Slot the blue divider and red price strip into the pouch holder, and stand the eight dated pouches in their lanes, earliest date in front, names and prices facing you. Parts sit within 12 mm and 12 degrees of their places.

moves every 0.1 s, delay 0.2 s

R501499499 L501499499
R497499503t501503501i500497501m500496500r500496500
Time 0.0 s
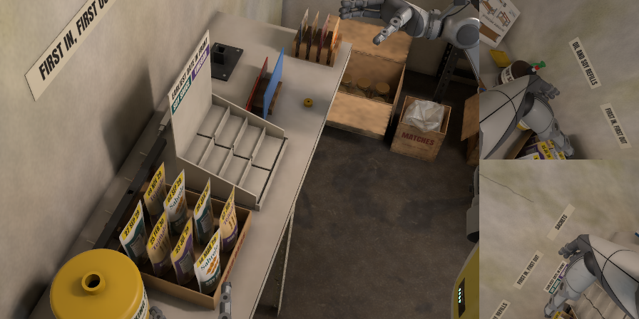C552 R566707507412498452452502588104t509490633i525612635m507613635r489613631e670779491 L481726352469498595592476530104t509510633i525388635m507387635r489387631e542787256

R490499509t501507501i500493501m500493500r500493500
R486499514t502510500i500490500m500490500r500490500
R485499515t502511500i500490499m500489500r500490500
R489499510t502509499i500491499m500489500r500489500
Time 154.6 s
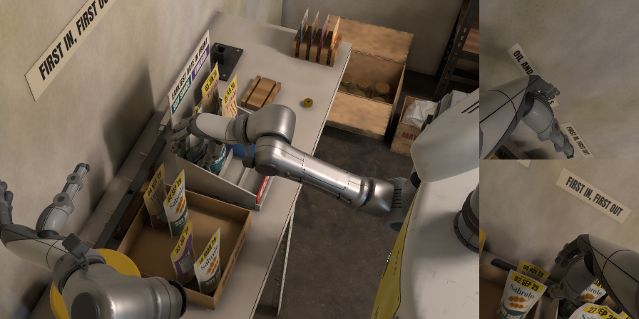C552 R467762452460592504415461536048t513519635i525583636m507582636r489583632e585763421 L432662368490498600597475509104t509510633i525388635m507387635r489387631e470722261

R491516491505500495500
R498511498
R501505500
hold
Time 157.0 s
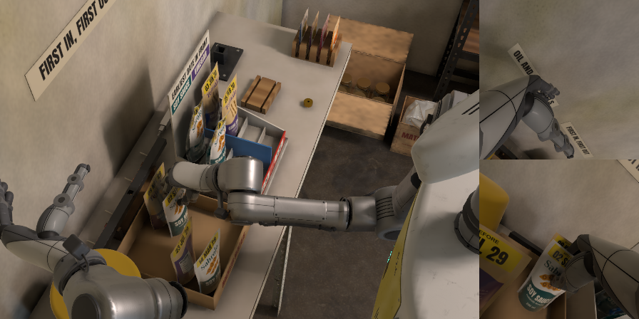C552 R462792447469594512412466533007t516534635i525559636m507556636r489556632e586764419 L432662367490498600597476509104t509510633i525388635m507387635r489387631e470722261

Rt501509498i499496498m499497498
Rt502513497i498495498m500497498
Rt502513497r500499500
R501499500t501511497
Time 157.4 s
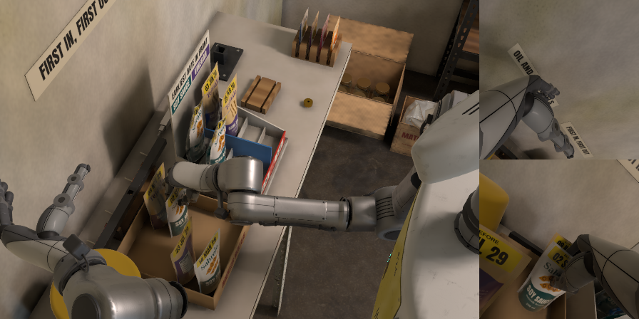C552 R462792447469594512412467533004t516534635i526556636m506554636r489552631e586764419 L432662367490498600597476509104t509510633i525388635m507387635r489387631e470722261

R502491499
R503481499
R505467499
R506453498t501511497
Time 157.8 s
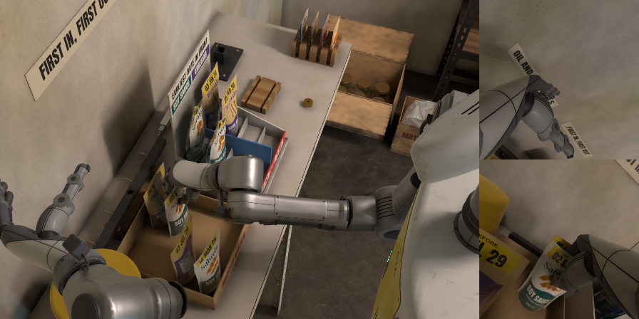C552 R462788446469594512412467533004t516535635i525556636m507554636r489552631e586764420 L432662368491498600597476509104t509510633i525388635m507387635r489387631e470722261

R506446498t501511497
R505446498t501511497
R504453498t501511497
R505463498t501511497
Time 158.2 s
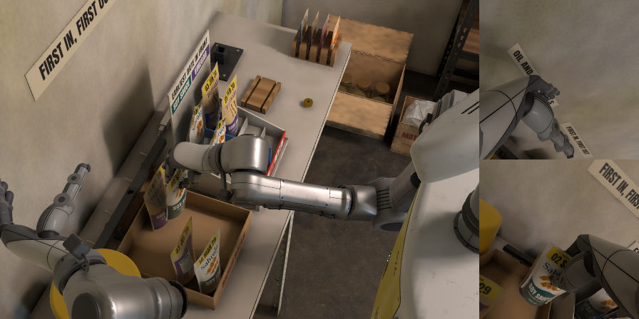C552 R464767446468594512412466533004t516535635i525556636m507554636r489552631e583762425 L432662368491498600597476509104t509510633i525388635m507387635r489387631e470722261

R512473497t501511497e498496510
R520481495500499500500t501511497
R530485496t501511497
R538486499t501511497
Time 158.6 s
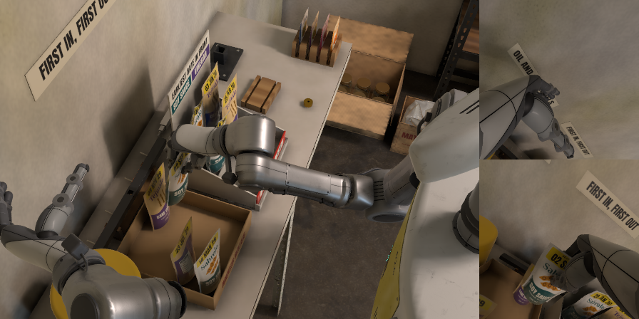C552 R469755444468594512412466533004t516535635i525556636m507554636r489552631e583761429 L432662368491498600597476509104t509510633i525388635m507387635r489387631e470722261

R544485506t501511497
R547486514t501511497
R545487526500499499500t501511497
R541487537t501511497
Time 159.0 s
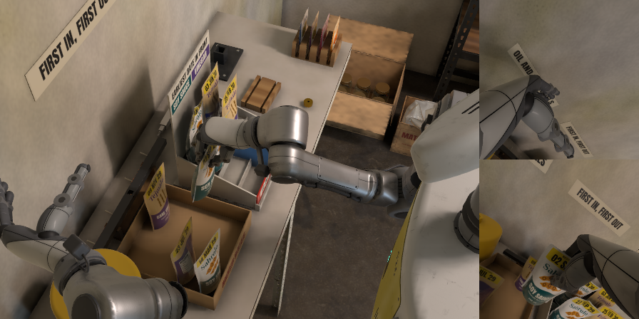C552 R487750447468594512412466533003t516535635i525556636m507554636r489552631e597760431 L432662367491498600597476509104t509510633i525388635m507387635r489387631e470722261

R532487543t501510497
R524488544
R516491540
R510494533t501510498
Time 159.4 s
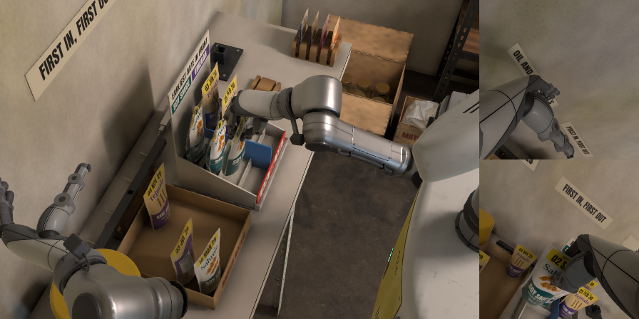C552 R501745465469594511411467532003t516536635i525556636m507554636r489552631e613752443 L432662368491498600597476509104t509510633i525388635m507387635r489387631e470722261

R506500524t501510498
R504506515t501510498
R502517507501500500500
R501527501t501510497
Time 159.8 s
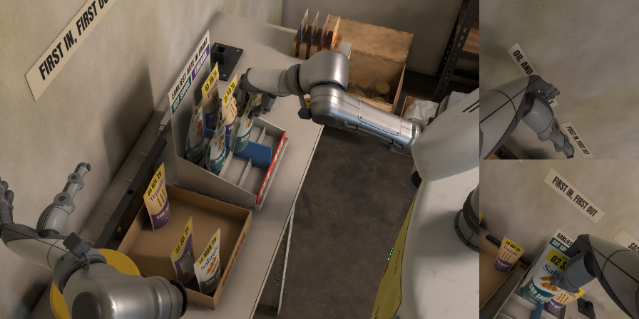C552 R503745476469594511411467532003t516536635i525556636m507554636r489552631e617747448 L432662368491498600597476509104t509510633i525388635m507387635r489387631e470722261

R501527499t501510497m500496498
R502520499t501510497
R501510499t501510497
R501503498
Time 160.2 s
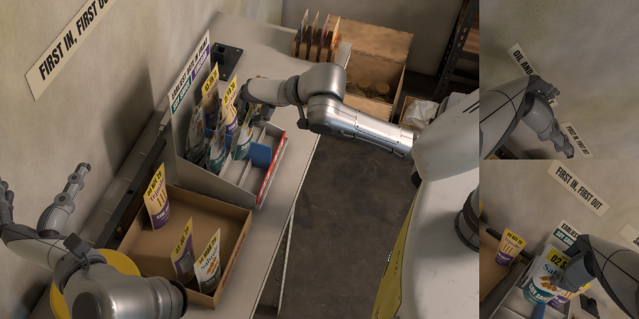C552 R503756477469594511411467531002t516536635i525556636m507553636r489552631e620750442 L432662368491498600597476509104t509510633i525388635m507387635r489387631e470722261

hold
Rt501510498
R501498499t501510498
hold
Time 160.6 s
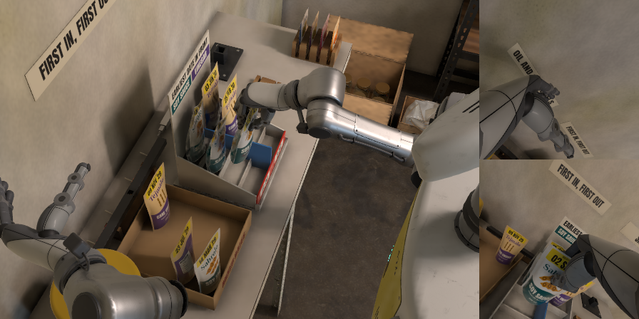C552 R503757477469594511411467531002t516536635i525556636m507553636r489552631e620750441 L432662368490498600597476509104t509510633i525388635m507387635r489387631e470722261

Rt501511497
Rt501511497i499494498
Rt501511497
Rt501510497
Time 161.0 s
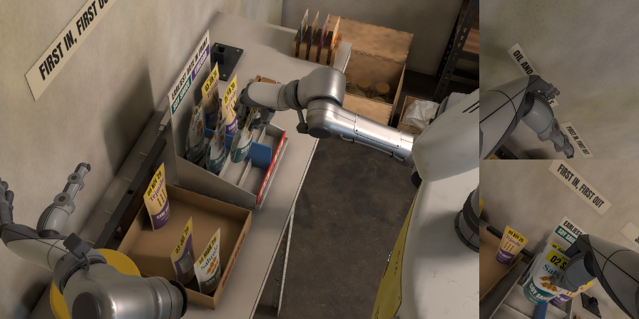C552 R503757477469594511411467531002t516536635i526556636m507553636r489552631e620750441 L432662368490498600597476509104t509510633i525388635m507387635r489387631e470722261

Ri498494498
Rt501511497
Rt501511497
Rt501511497
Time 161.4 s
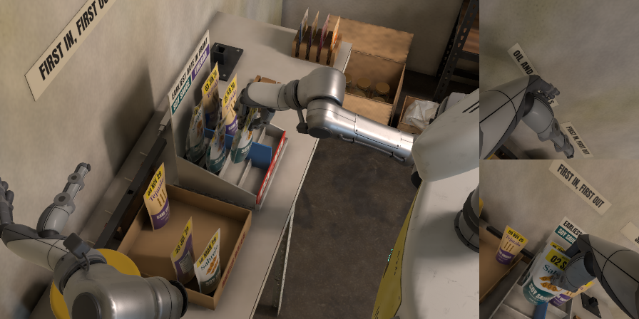C552 R503757477469594511411467531002t516536635i526556636m507553636r489552631e620750441 L432662368490498600597476509104t509510633i525388635m507387635r489387631e470722261

Rt501511497
Rt501511497
Rt501511497
Rt501511497
Rt501511497
Rt501511497
Rt501511497
Rt501511497
Rt501511497
Rt501511497
Rt501511497
Rt501511497
Rt501511497
Rt501511497
Rt501511497
R499500498500499500500t501511497
R497502497500498500500t501511497
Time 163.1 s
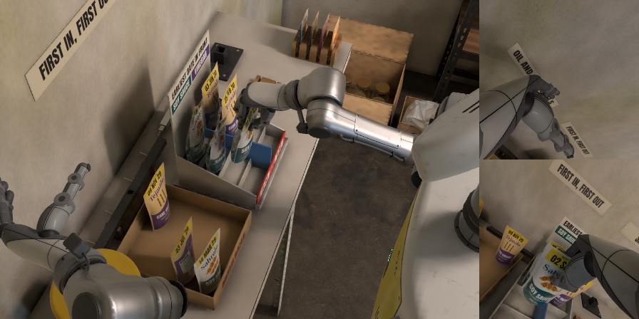C552 R503757477469594511411467531002t516536635i525556636m507553636r489552631e620750441 L432662368490498600597476509104t509510633i525388635m507387635r489387631e470722261

R497503497500497500500t501511497
R497506498500497500500t501511497
R499512498t501511497
R501518499t501511497
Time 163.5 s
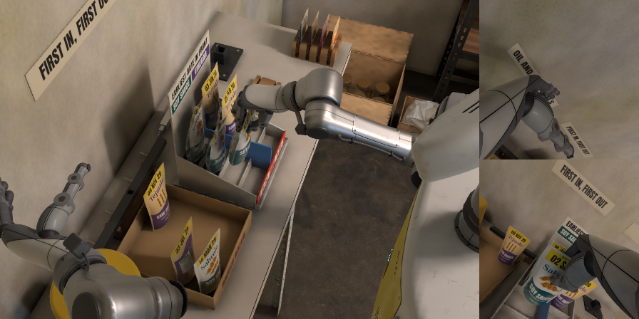C552 R502760476469595510410467528002t516536635i525556636m507553636r489552631e620750442 L432662368490498600597476509104t509510633i525388635m507387635r489387631e470722261

R502520500t501511497
R501520500t501511497
R501519500t501511497
R499517500t501511497
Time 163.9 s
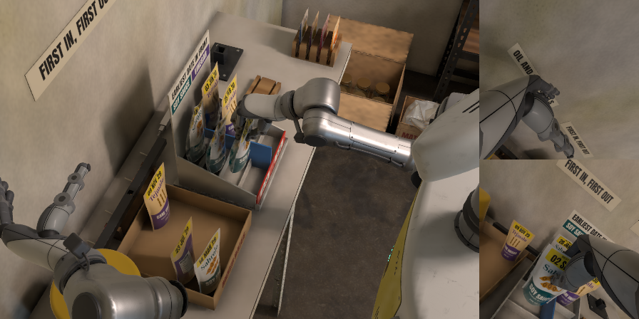C552 R502769476469595510410467528002t516536635i525556636m507553636r489552631e621751439 L432662368490498600597476509104t509510633i525388635m507387635r489387631e470722261

R495511501t501511497
R492505502t501511497
R492503502t501511497
R494504502t501511497
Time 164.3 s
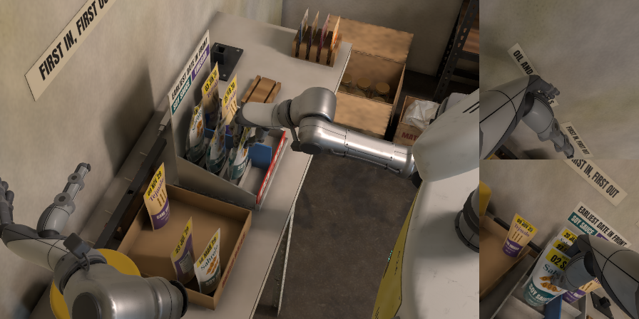C552 R499775477469594510410467528002t516536635i525556636m507553636r489552631e619753437 L432662368490498600597476509104t509510633i525388635m507387635r489387631e470722261

R497507500t501511497
R500510499t501511497
R502510500t501511497
R502508501t501511497
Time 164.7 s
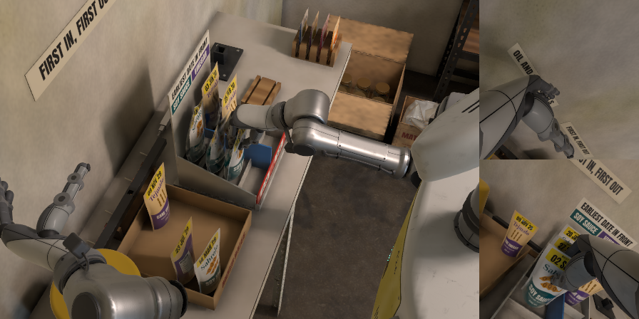C552 R498779478469595510410467528002t516536635i525556636m507553636r489552631e617754436 L432662368490498600597476509104t509510633i525388635m507387635r489387631e470722261

R501504501t501511497
hold
R501500499t501510498
hold
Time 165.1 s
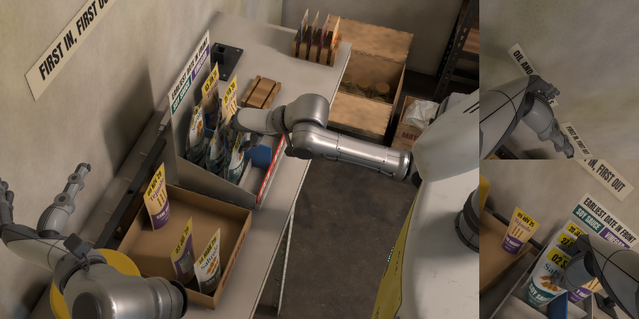C552 R498781478469595510410467528001t516537635i525556636m507553636r489552631e617754436 L432662368490498600597476509104t509510633i525388635m507387635r489387631e470722261

hold
Rt501510497m499496499
Rt501510497i499493498
Rt501510497
Rt501510497
Rt501511497m500496498
Rt501511497i498495498
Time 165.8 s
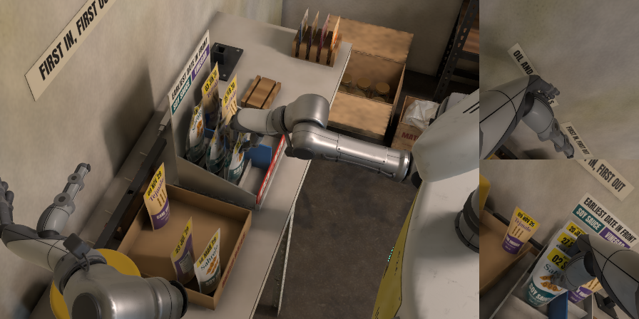C552 R498781478469595510410467528000t516537635i526553635m507553636r489552631e617754436 L432662368490498600597476509104t509510633i525388635m507387635r489387631e470722261

Rt501507498i499500500m500501499r500504500
R500498500t500499499i500511501m500512500r500512501
R499498500t499493499i500513500m500516500r500515500
R499498500t499492499i500515499m499513499r500518501
Rt499493499i499513498m499512499r500511499
Ri499508499m500506499
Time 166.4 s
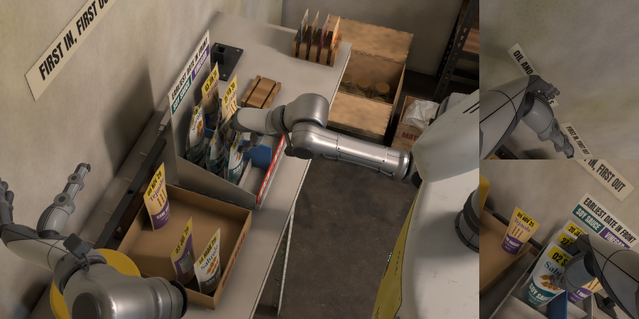C552 R497781479469595510410467528015t516533634i525564636m507565636r489564632e617754436 L432662368490498600597476509104t509510633i525388635m507387635r489387631e470722261

R501498499t500499500i500502500m500502500
Rt500501500
hold
Ri500499500
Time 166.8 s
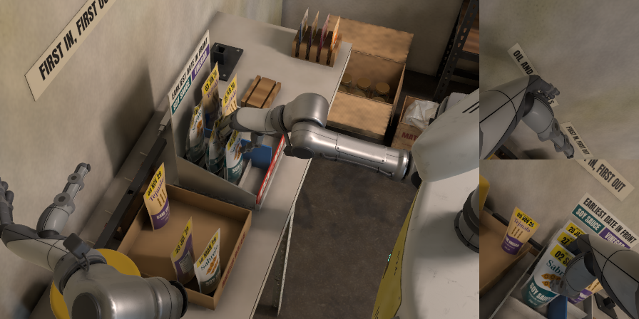C552 R497780479469595510410467528029t515528634i525574635m506573635r489573631e617754436 L432662368490498600597476509104t509510633i525388635m507387635r489387631e470722261

hold
hold
hold
hold
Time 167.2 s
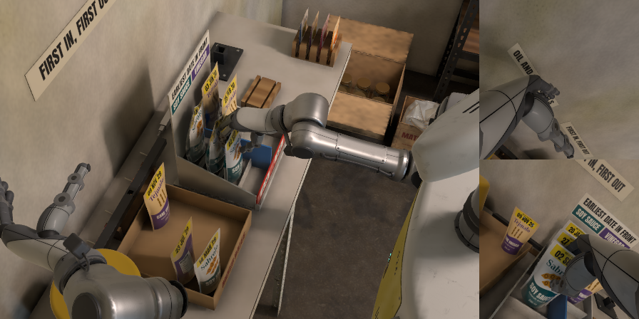C552 R497780479469595510410467528027t515529634i525573635m506572635r489573631e617754436 L432662368490498600597476509104t509510633i525388635m507387635r489387631e470722261

hold
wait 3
R501487499t499496500i500503500m500504500r500504500
R501473499t499493500i500507500m500507500r500507500
R500458500t498490500i500510500m500510500r500510500
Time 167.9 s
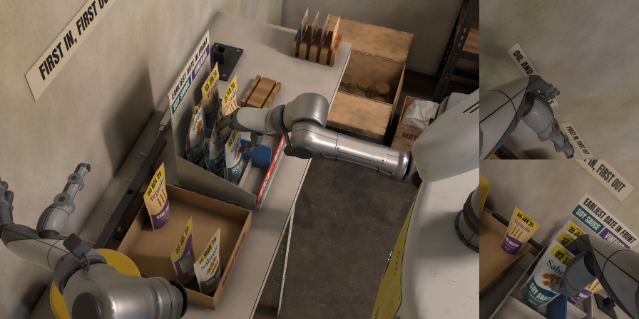C552 R497780479469595510410467528027t515529634i525573635m506572635r489573631e617754437 L432662368490498600597476509104t509510633i525388635m507387635r489387631e470722261

R499447499
R495445496e485492524
R489448492e476494522
R475454485
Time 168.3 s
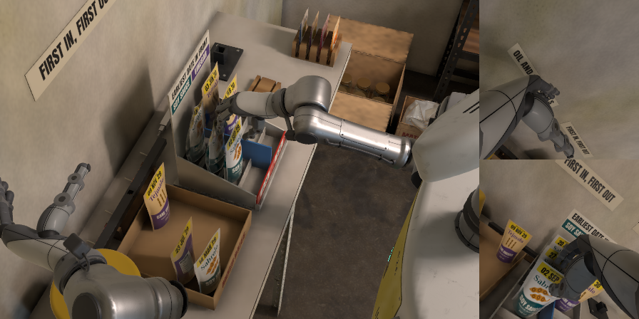C552 R497761479469594510410467528046t513520634i525582635m506582635r489583631e614750445 L432662368491498600597476509104t509510633i525388635m507387635r489387631e470722261

R462459478500501500500
R449465471
R442472466500501501500
R440488465500502501500
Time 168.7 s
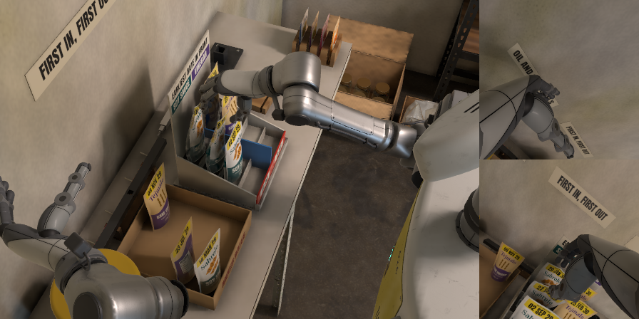C552 R484742471469594510410467529048t513519634i525583635m506583635r489583631e592750452 L432662368490498600597476509104t509510633i525388635m507387635r489387631e470722261

R442506465
R451529470501501501500
R463547477501501502500
R478558485
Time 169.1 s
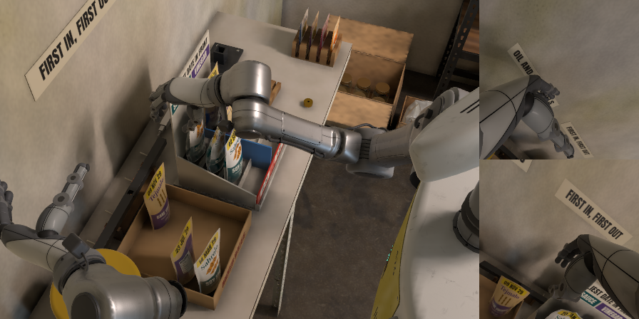C552 R458740457469594511411467531048t513519634i525583635m506583635r489583631e568752445 L432662368490498600597475509104t509510633i525388635m507387635r489387631e470722261

R490559492
R498547498
R502532500
R503516501
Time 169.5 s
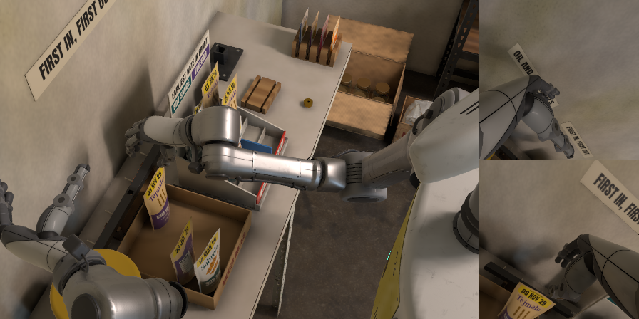C552 R448763451468594512411466531048t513519634i525583635m506583635r489583631e569757434 L432662367490498600597476509104t509510633i525388635m507387635r489387631e470722261

R502505500
hold
hold
hold
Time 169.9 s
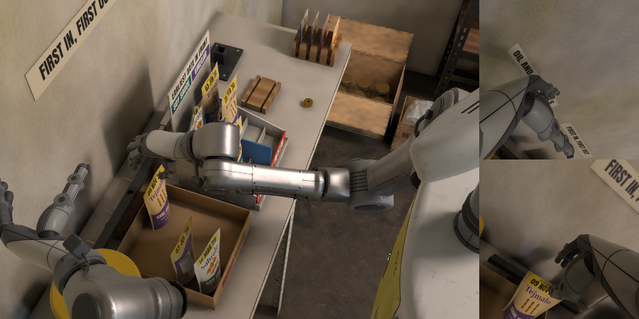C552 R449769451468594512411466531048t513519634i525583635m506583635r489583631e571758433 L432662368490498600597476509104t509510633i525388635m507387635r489387631e470722261

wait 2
R502499501
hold
R501499500
hold
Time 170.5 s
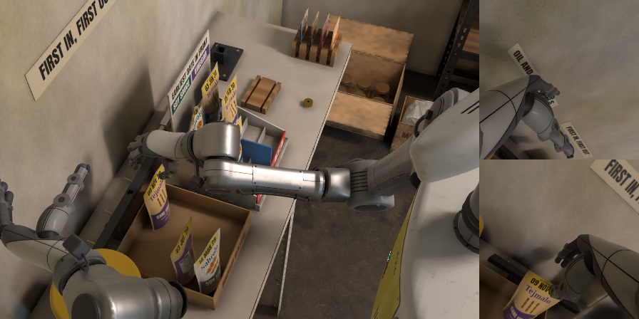C552 R449769452468594512411465531048t513519634i525583635m506583635r489583631e571758433 L432662368490498600597476509104t509510633i525388635m507387635r489387631e470722261

hold
R501507499t501504500i500497500m500497500r500497500
R502516499t501506500i500495500m500495500r500495500
R502524500499500500500
R502528500t501504500i500495500m500495500r500495500
R502531500t500503500i500495500m500495500r500496500
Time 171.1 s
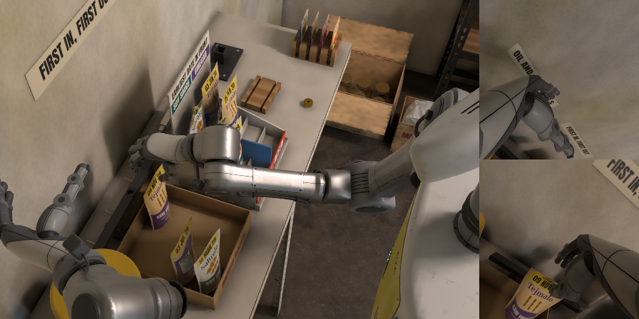C552 R449774451468594512411466531040t514523634i525579635m506579635r489580631e573759431 L432662368490498600597476509104t509510633i525388635m507387635r489387631e470722261

R503531499t500503500i500495500m500495500r500496500
R503526499t500503500i500495500m500495500r500496500
R502519499t500503500i500495500m500495500r500496500
R501510500t500503500i500495500m500495500r500496500
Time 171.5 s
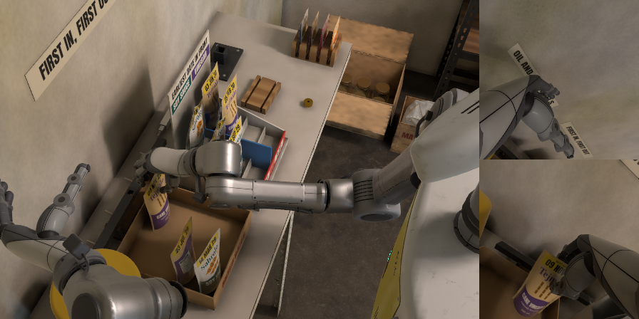C552 R449788451468594511411466531031t515527634i525574635m506573635r489575631e575761427 L432662368490498600597476509104t509510633i525388635m507387635r489387631e470722261

Rt501503500i500495500m500495500r500496500
Rt501504500i500495500m500495500r500496500
Ri500495500m500495500r500496500
Rt501504500i500494500m500495500r500496500
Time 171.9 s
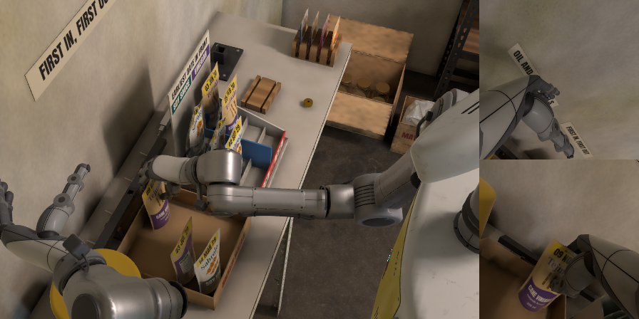C552 R449792451468594511411466531022t515529634i525568636m506567635r489570631e575761426 L432662368490498600597476509104t509510633i525388635m507387635r489387631e470722261

Rt501505500i500494500m500494500r500496500
Rt501506500i500493500m500494500r500496500
Rt501507499i499493499m500494499r500496500
Rt501503499i499492499m500493499r500496500
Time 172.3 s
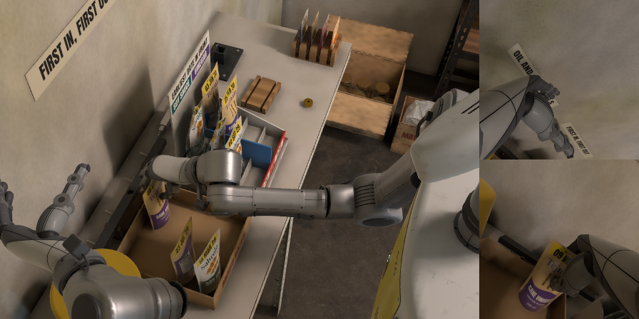C552 R449792451468594511411466531016t515531635i526563636m506562636r489565631e575761426 L432662368490498600597476509104t509510633i525388635m507387635r489387631e470722261

Ri499492499m500493499r500496500
Ri500492498m500494499r500495500
Rm500493499r500495500
Rt501509499i499496499m500498499r500493500
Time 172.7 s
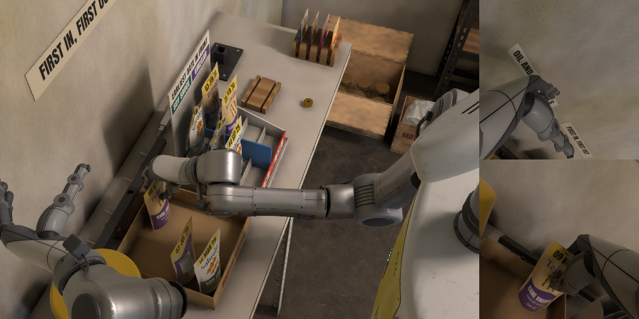C552 R449792451468594511411466531011t515529635i525557636m506557636r489560631e575761426 L432662368490498600597476509104t509510633i525388635m507387635r489387631e470722261

Rt501512498i498496499r500494500
Rt502513497i498495498m500499498
Ri498494498m500497499
Rt501511498m500497499
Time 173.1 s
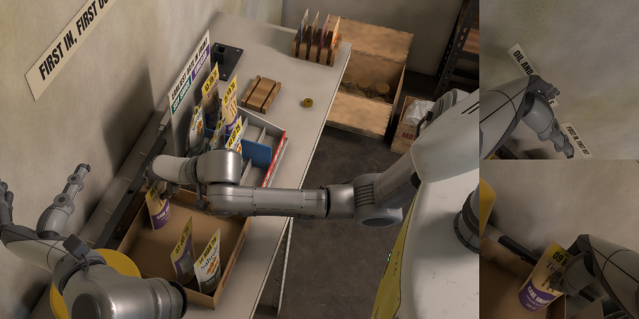C552 R449792451468594511411466531008t515531635i525555636m506555636r489553632e575761426 L432662368490498600597476509104t509510633i525388635m507387635r489387631e470722261

Rt501510498
Rt501510498
Rt501511498i499495498m500497499
Rt501511498
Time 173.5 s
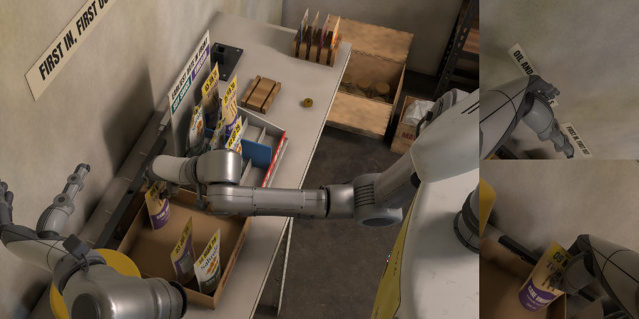C552 R449792451468594511411466531006t515532635i525554636m507554636r489552632e575761426 L432662368490498600597476509104t509510633i525388635m507387635r489387631e470722261

Rt501511498
Ri499494498m499497499
R502496500
R503487499t501511497m500496498
R504475499t501511497
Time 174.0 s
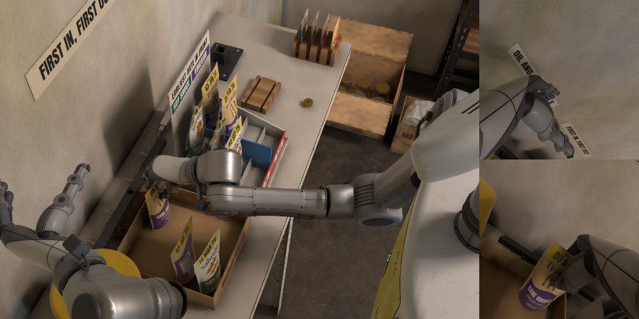C552 R450792451468594511411466531004t516533635i525554636m506554636r489552632e575761426 L432662368490498600597476509104t509510633i525388635m507387635r489387631e470722261

R505459498t501512497e499495515
R507448497t501512497
R508444497t501512497m499496499
R511444496t501512497
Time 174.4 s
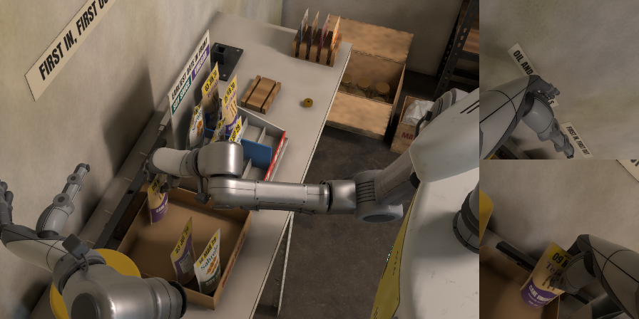C552 R451779451468594511411466532004t515533635i525552635m507553636r489552632e575760431 L432662368491498600597476509104t509510633i525388635m507387635r489387631e470722261

R517446494t501512497
R525450493
R535453493t502512497
R545456495t502512497
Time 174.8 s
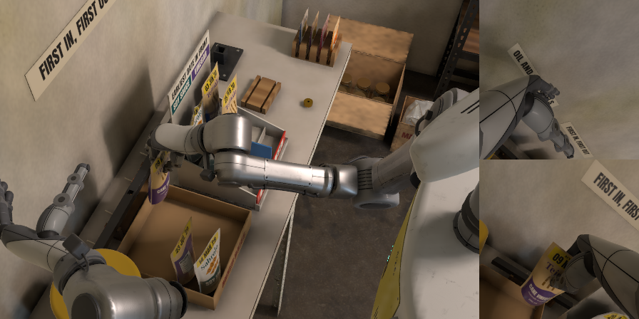C552 R457756449467594511412466532004t515533635i525552635m506553636r489552632e575757436 L432662368491498600597476509104t509510633i525388635m507387635r489387631e470722261

R553459501500500499500t502512497
R557464508t502512497e528491522
R557473519t502512497e538490522
R546481525t502512497e520504493
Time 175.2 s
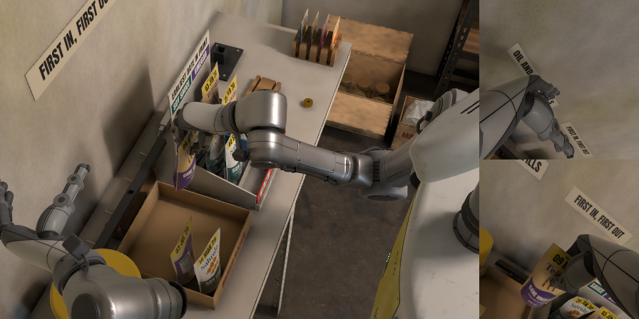C552 R477738448467594511412465531004t515533635i525552635m506553636r489552632e585755442 L432662367491498600597476508104t509510633i525388635m507387635r489387631e470722261

R528488521501500500500t502512497e474525442
R515497512501500499500t502512497e442528416
R508502506t502512497e440515427
R508501507500501498500t502512497e451503449
